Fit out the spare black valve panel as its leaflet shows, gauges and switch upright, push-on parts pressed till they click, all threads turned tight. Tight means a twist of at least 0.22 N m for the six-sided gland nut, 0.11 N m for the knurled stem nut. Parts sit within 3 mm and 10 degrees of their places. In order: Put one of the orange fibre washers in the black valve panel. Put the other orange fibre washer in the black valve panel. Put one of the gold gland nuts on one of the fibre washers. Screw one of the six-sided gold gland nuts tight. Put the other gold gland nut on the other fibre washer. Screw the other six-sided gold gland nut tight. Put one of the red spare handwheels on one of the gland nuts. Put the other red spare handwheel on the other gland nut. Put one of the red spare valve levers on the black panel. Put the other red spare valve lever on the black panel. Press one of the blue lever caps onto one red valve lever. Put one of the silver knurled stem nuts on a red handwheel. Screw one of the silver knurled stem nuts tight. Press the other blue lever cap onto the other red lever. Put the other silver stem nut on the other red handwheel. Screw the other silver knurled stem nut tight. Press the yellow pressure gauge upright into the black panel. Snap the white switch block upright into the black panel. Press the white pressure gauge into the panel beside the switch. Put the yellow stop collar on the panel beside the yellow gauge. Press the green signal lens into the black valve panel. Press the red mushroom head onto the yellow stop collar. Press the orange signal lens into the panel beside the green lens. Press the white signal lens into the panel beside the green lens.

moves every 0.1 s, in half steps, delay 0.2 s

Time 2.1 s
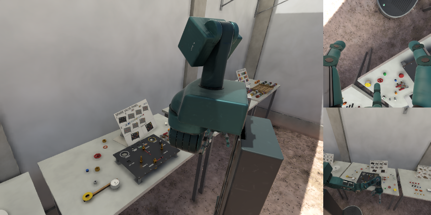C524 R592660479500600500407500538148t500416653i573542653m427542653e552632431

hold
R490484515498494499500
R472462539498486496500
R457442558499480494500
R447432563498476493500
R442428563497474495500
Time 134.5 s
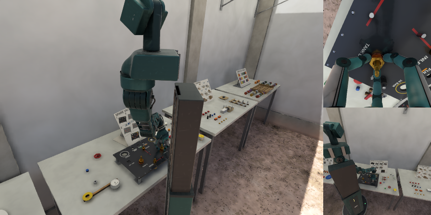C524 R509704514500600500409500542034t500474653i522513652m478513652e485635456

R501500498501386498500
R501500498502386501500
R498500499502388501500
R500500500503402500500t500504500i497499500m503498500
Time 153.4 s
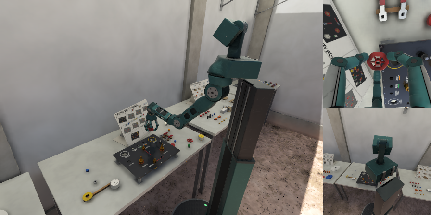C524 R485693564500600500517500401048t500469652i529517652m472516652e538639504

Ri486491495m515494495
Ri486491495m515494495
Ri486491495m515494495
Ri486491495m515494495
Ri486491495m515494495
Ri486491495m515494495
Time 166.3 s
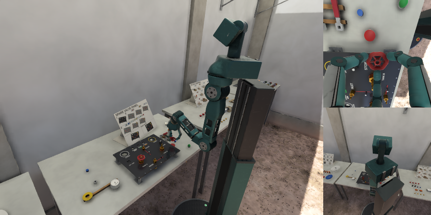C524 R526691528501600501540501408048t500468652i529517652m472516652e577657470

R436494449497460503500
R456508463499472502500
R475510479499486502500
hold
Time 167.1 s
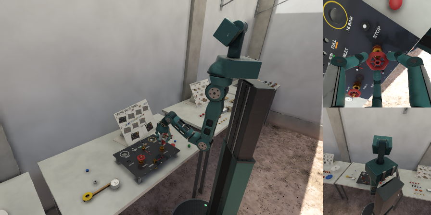C524 R509689514500600500569500428048t500468652i529517652m472516652e574657471

R497510497500502500500
R498512499
R500512500
R500512500
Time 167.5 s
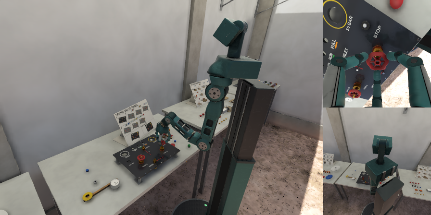C524 R509690514500600500569500427048t500468652i529517652m472516652e575657471

R500512500
R500500500
hold
hold
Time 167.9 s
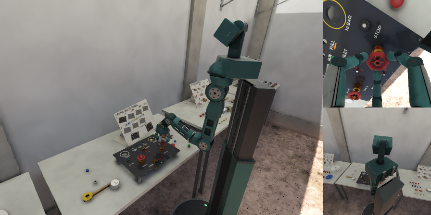C524 R509691514499600501568501427048t500468652i529517652m472516652e575657471

hold
hold
hold
hold
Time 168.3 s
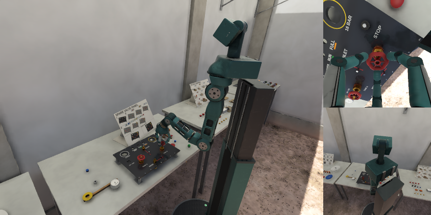C524 R508691514500600500568500427048t500468652i529517652m472516652e575657471

R499502502
hold
R497504500
R498504499
R500502497
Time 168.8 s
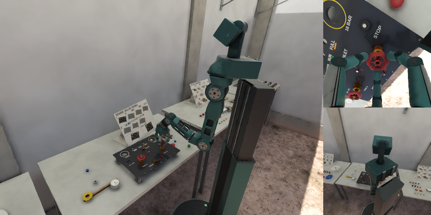C524 R508691514500600500568500427048t500468652i529517652m472516652e575657471

R501502498
Rt500511496i487492496
R503504500
R504502501
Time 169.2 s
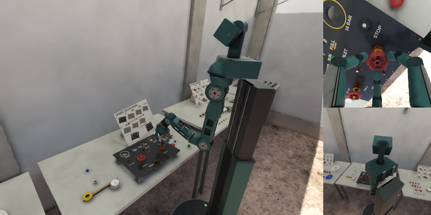C524 R508691514500600500568501427048t500468652i529517652m472516652e575657471

R503502503
R500504503
R496502502
hold
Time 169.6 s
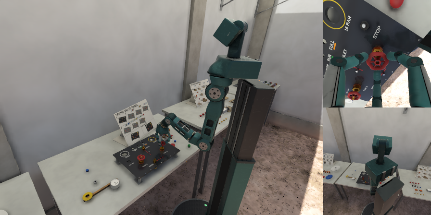C524 R509692514500600500568500427048t500468652i529517652m472516652e575657471

R498498499
R498504499
R498508499
R498512499
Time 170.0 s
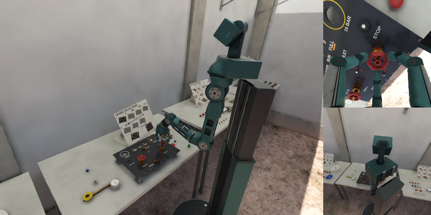C524 R509692514500600500568500427048t500468652i529517652m472516652e575657471

R498512499
R498512499
R498516499
R497510500
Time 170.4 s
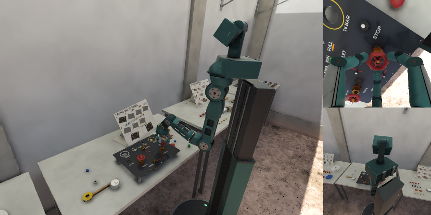C524 R509694514500600500568500427048t500469652i529517652m472516652e576657470

R497504500
hold
hold
Rt500506499i492495498m507496498
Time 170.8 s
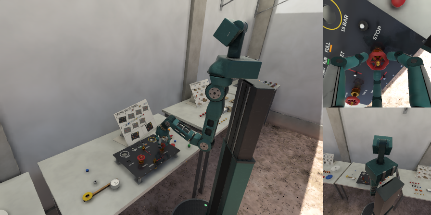C524 R509696514500600500568500427048t500469652i529517652m472516652e576657470

Rt500501500i499499500m501500500
Rt500499500i501500500m499500500
R498502499t500499500i501501500m499501500
Rt500498500i501501500m498501500
Rt500497500i501501500m498501500
Rt500497500i502501500m497502500
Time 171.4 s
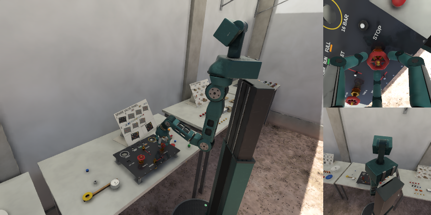C524 R509696514500600500568500427052t500467652i532518653m471517652e576657470

Rm498501500
Rm498501500
Rt500499500
R500492500t500499500
R500474500t500499500
R499462502t500499500i499500500
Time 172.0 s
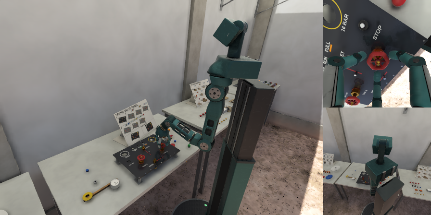C524 R509696514500600500568500427059t500463652i534519653m468519652e576657470

R500460500m499500500
R500470500
R500484500
hold
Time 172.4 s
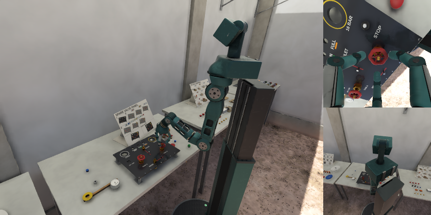C524 R509688514499600500568501427059t500462652i533519653m467519652e574657472

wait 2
Rt500498501i502501501m498501501
Rt500488503i510506502m490506503
Rt500472504i524514503m476514503
Rt500464501i532519500m468519500
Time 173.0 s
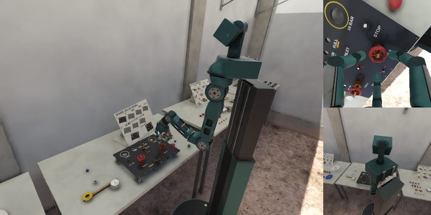C524 R509687514500600500568500427062t500461653i534520653m466520653e573657472

Rt500467497i529517497m471517497
Rt500481496
Rt500491497
hold
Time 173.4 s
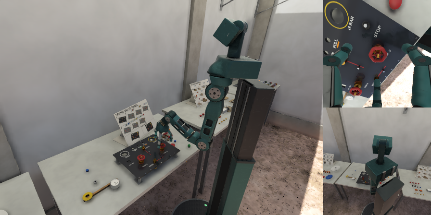C524 R509687514500600500568500427134t500424655i565537655m435537655e573657472

hold
hold
R503498513500504500500t500510500i496498500m504498500
R505496525500508500500t500514500i491495500m509495500
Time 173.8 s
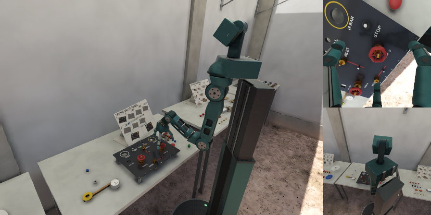C524 R509687514500600500568500427148t500415652i572542653m428542653e573657472

R508496538500512500500t500512500i490494500m510494500
R509496542500514500500t500507500i491495500m509495500
R510494545500514500500t500505500i491495499m509495499
R510494545500514500500t500504500i491495500m509495500
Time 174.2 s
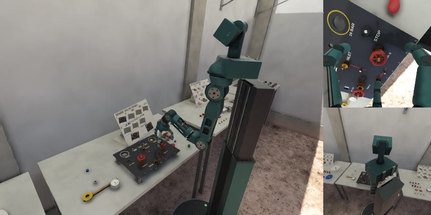C524 R510687520500600500563500423127t500429653i563536653m437536653e571657474

R510494545500514500500t500505500i490494500m509495500
R508494546501514498500t500507500i489494500m510494500
R510494547501514498500t500508500i490494500m510494500
R510494547500514500500t500508500i490494500m510494500
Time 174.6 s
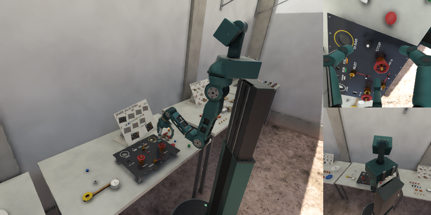C524 R512685530499600500555500416106t500435653i551530653m448530653e567656478

R510494545500512500500t500508500i490494497m510494498
R508492546500512500500t500508500i490494492m510494493
R510492547501512498500t500508500i490494488m510494488
R511494546501512498500t500510498i489494487m511494486
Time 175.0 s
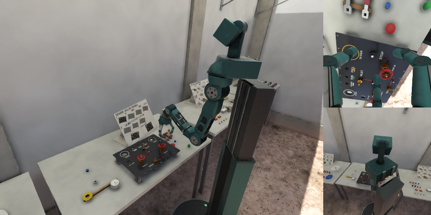C524 R514684538500600499548500412083t500444653i540523652m459524652e565655482

R510498545502510501500t500512493i490494492m510494491
R508500546502510501500t500512489i497498496m505497496
R508504546500510500500t500512487i498499499m502499499
R510510545500510500500t500511490i497498499m503498499
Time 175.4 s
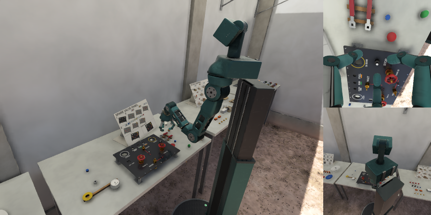C524 R516683548500600500540500408053t500457650i526515638m473516638e562654487

R509518542500510500500t500508495i497498500
R509524539501508498500t500499503i497498499m503498499
R507530535503508500500t500497503i495497497m506497497
R505536528502506501500t500499499i500500501m500500501
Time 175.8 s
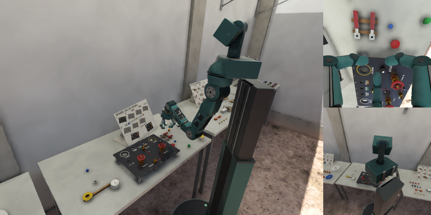C524 R518686559500600499532499405037t500472637i523513637m477513636e560652494

R505540522500504500500t500505497i501501501m499501501
R505542519500504500500
R503544515
R503544513503502500500
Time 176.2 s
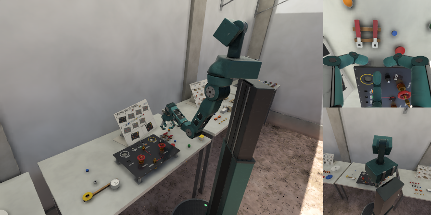C524 R519694565500600499529499404035t500472637i522512636m478512636e560651495

R502542507
R502540504
R500536503
R502530501500502500500
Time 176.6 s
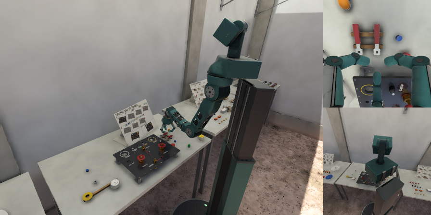C524 R519702567500600500527500404035t500474637i522513637m478513637e560651495

R500524500
R500520500
hold
hold
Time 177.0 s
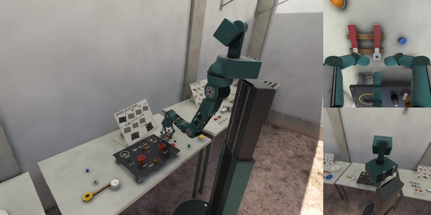C524 R519710567500600500526500404035t500474637i522513637m478513637e560651496

R500500500
hold
R500502500
R500510500
R501520498
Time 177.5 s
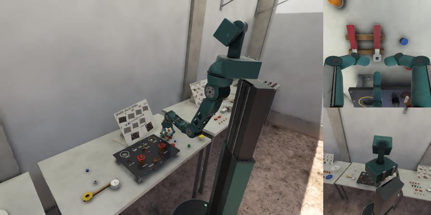C524 R519711568500600500526500404035t500474637i522513637m478513637e560651496

R501526498
R501530498
R498530499
R498526499
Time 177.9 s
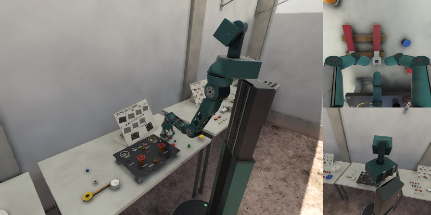C524 R520715567500600500526500404035t500474637i522513637m478513637e560651496

R500518500
R500512500
R500506500
hold
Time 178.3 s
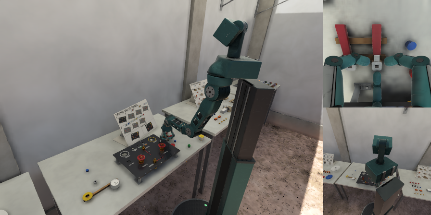C524 R519720567500600500526500404035t500474637i522513637m478513637e560651496

hold
Rt500503500i497499500m502499500
Rt500505500i496497500m504497500
hold
Rt500504500i496497500m504497500
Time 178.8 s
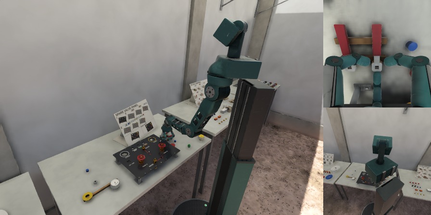C524 R519721567500600500526500404030t500477637i520512637m480512637e560651496

Rt500503500i496497500m505497500
Rt500503500i496497500
Rt500499499i499499499m501499499
Rt500502498i496498497m504498497
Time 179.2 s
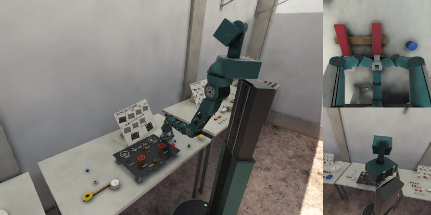C524 R519720567500600500526500404022t500480637i516510637m483510637e560651496

Rt500502497i496497496m505497496
Rt500504498
hold
Ri495497497
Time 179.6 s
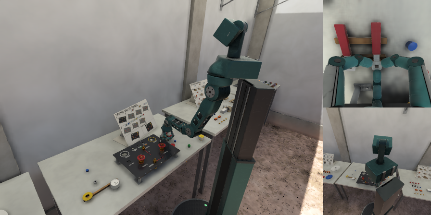C524 R519720567500600500526500404021t500480636i516509636m484509636e560651496

Rt500504498i494496497m506497497
R500496500
R500474500t500505498i493496496
R498446499i494496496
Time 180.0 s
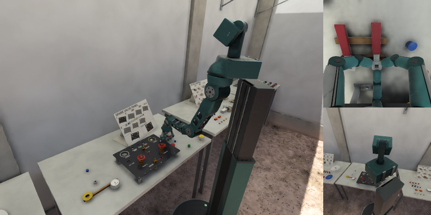C524 R520720567500600500526500404021t500480636i516509637m484509636e560651496

R496420492
R494404479499502502500i493496495m506496496
R489406460500504500500t500505497i492495495m507495496
R485420440500506500500t500506496i492494494m508495495
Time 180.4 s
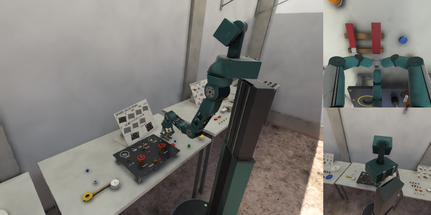C524 R519705565500600500526500403021t500480637i516509637m484509636e561652494

R480442421498508499500i491494494m508495495
R476460407498508499500
R474478400498506499500i491494493
R474490397497504500500i491494493m508495495
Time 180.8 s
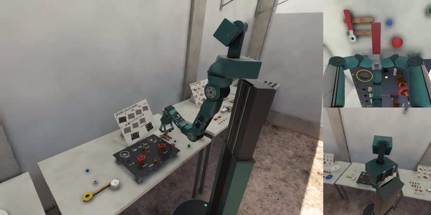C524 R516692552500600501521501402021t500480637i516509637m484509636e562653488

R472494396497504500500
R472496396
R472496396
R474496397
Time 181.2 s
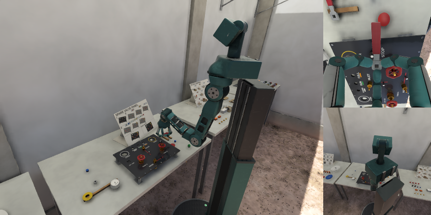C524 R510690528500600500518500402021t500480637i516509637m484509636e565656477

R474496397500498500500
R474496397500494500500
R474498397498494499500
R474502397497494500500
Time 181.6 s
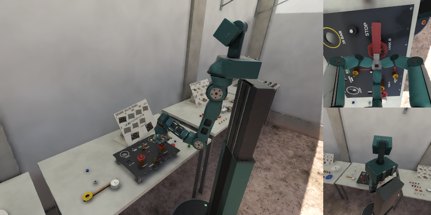C524 R504689506499600501520501402021t500480637i516509636m484509636e567656472

R473514402497494500500i492494494m508494495
R476526410498494499500i492494494m508494495
R483538436498494499500i492494493m508494494
R490544465i492493493m508494494
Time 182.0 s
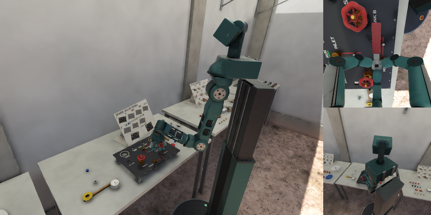C524 R499691485500600501524501403021t500480637i516509636m484509637e566656469

R496530486i492493493m508494494
Rt500505497i493494495m507495496
Ri494495495m506495496
Rt500504497i494495495m505495496
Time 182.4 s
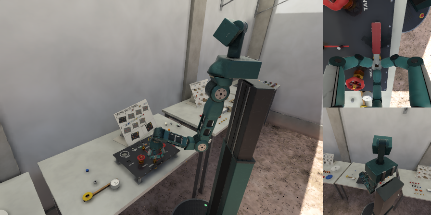C524 R498697480500600500526500403021t500480637i516509636m484509637e566656468

R500500500i494495495m505495496
R500504500i494495495m505495496
R498510499i495495495m505495496
R498512499500498500500i495495496m505495496
R498512499i495495496m505495496
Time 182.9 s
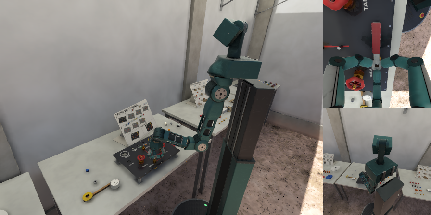C524 R498698480500600500526500403021t500480636i516509636m484509637e566656468

R500512500i495495496m505495496
R500510500i495495496m505495496
R500510500i495495496m505495496
R500512500i495495496m505495496
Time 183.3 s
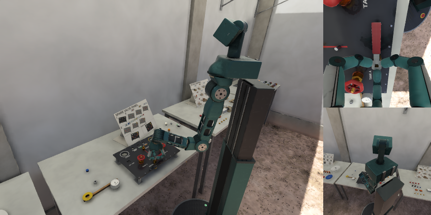C524 R498700480500600500527500404021t500480636i516509636m484509637e567656468

R500512500i495495496m505495496
R500512500t500505498i494494496m505495496
R500496500t500506497i493494495m506494495
Ri493494495m506494495
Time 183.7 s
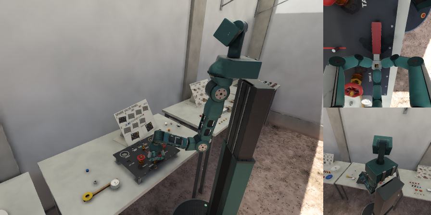C524 R498703480500600500526500404021t500480636i516509636m484509636e567656469

Ri493494495m506494495
R500500500i493494495m506494495
Ri494494495m506494495
Ri494493495m506494495
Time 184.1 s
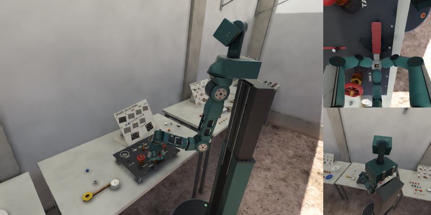C524 R498702480500600500526500404021t500480637i516509636m484509636e567656468

Rt500505497i495494496m505495496
R497502500i495494496m505495496
Ri495494496m504495496
R497502497i494494496m505495496
Ri495494496m504495497
R500502497i494494496m505495496
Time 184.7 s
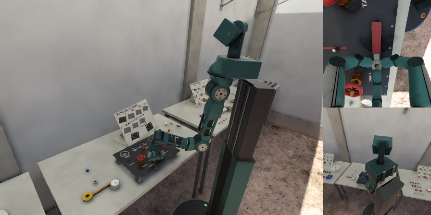C524 R498702480500600500526500404021t500480637i516509636m484509636e567656468

Rt500506496i493493495m506494495
R501502498t500507496i492492494m507493495
R503502500i492492494m507493495
Ri493492494m507493495
